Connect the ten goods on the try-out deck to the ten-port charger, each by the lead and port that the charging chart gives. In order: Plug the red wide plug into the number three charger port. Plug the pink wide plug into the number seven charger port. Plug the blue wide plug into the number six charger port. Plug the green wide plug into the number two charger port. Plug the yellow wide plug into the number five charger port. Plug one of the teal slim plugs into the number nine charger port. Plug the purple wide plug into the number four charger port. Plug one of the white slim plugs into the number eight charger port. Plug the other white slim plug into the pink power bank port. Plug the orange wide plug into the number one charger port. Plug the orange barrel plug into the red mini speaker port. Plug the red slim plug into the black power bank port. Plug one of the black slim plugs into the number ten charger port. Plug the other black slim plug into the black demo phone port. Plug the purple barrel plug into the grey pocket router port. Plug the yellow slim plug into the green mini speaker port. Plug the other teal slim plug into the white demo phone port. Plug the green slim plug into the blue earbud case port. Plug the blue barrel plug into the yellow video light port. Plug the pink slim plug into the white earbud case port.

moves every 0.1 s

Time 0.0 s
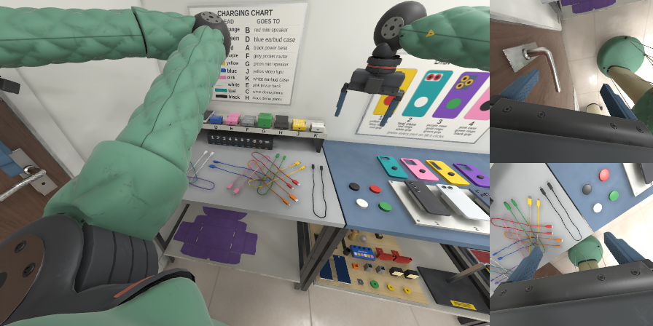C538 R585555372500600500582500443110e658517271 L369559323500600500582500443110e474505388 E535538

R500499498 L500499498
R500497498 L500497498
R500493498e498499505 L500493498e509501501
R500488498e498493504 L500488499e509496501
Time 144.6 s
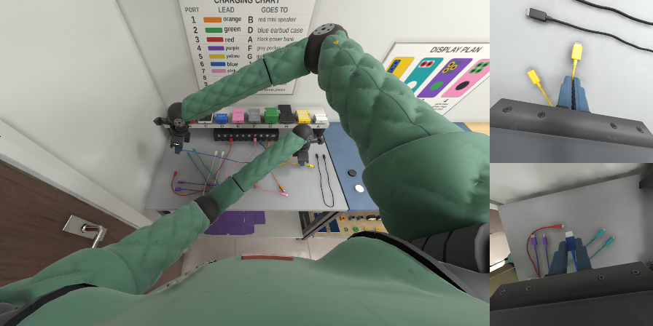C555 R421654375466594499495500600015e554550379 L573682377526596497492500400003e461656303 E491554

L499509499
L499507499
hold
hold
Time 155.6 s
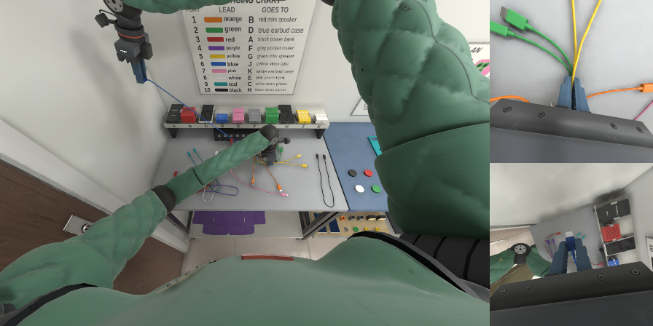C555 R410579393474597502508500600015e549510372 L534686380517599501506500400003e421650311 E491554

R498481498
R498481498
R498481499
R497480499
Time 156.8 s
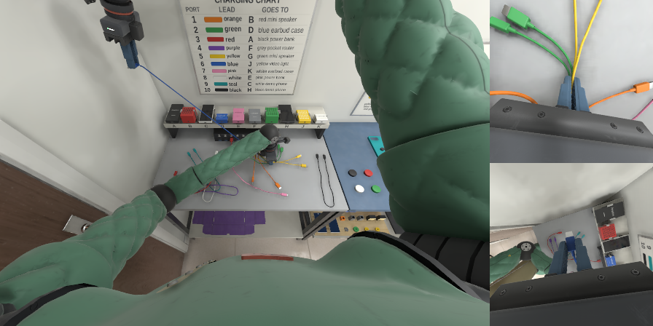C555 R410567393475597502508500600015e548504371 L534685380517599501506500400003e420650311 E491554

hold
hold
hold
hold
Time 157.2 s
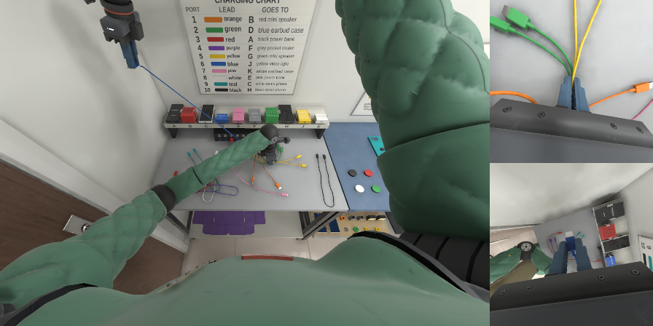C555 R410567393475597502508500600015e548504371 L534685380517599501506500400003e421650311 E491554

hold
hold
hold
hold
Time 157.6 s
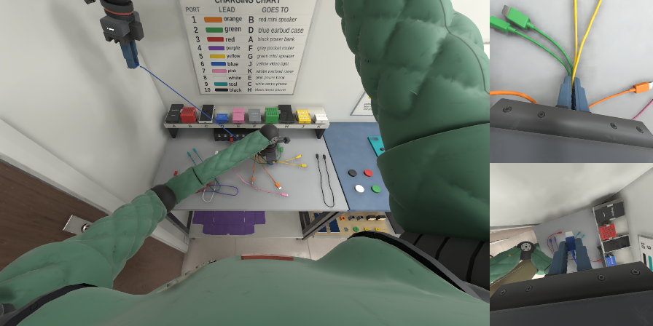C555 R410567393475597502508500600015e548504371 L534685380517599501506500400003e421650311 E491554

hold
hold
hold
hold
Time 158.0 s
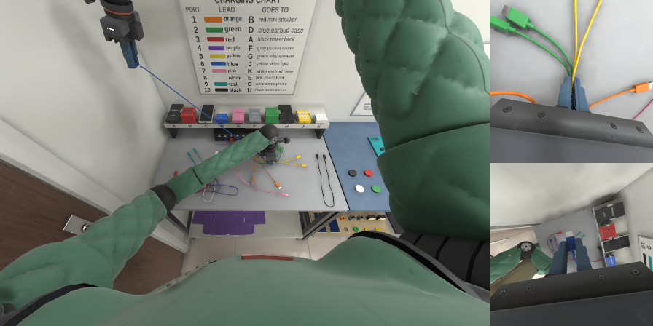C555 R410567393475597502508500600015e548504371 L534685380517599501506500400003e421650311 E491554

hold
hold
hold
hold
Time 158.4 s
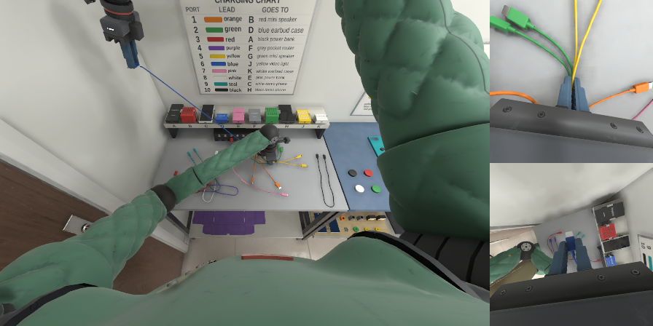C555 R410567393475597502508500600015e548504371 L534685380517599501506500400003e421650311 E491554

hold
hold
hold
hold
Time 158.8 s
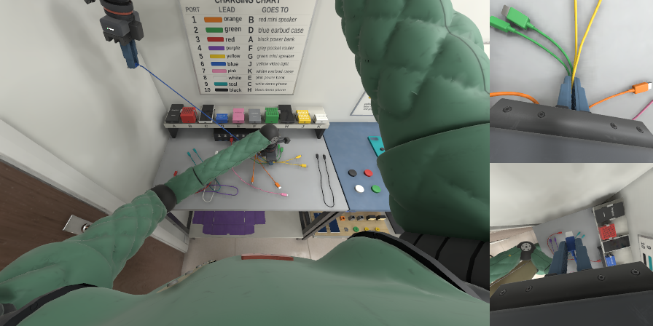C555 R410567393475597502508500600015e548504371 L534685380517599501506500400003e421650311 E491554

hold
hold
hold
hold
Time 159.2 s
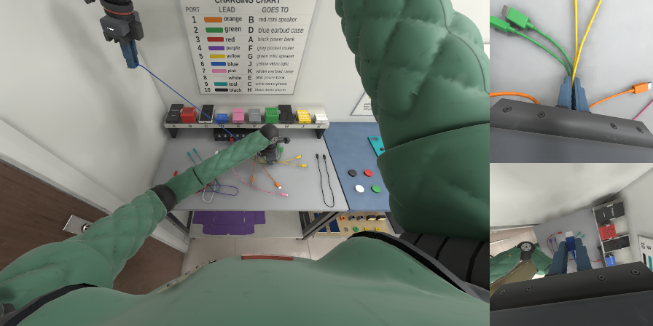C555 R410567393475597502508500600015e548504371 L534685380517599501506500400003e421650311 E491554

hold
hold
hold
hold
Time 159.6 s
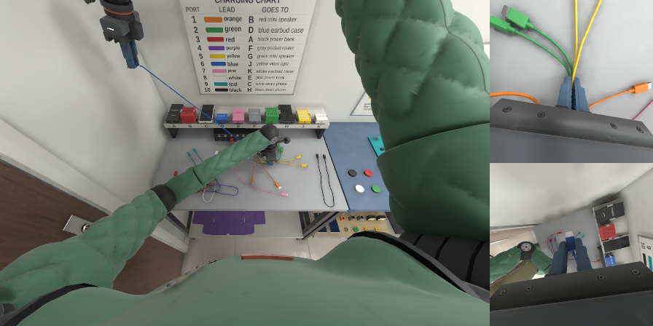C555 R410567393475597502508500600015e548504371 L534685380517599501506500400003e421650311 E491554

hold
hold
hold
hold
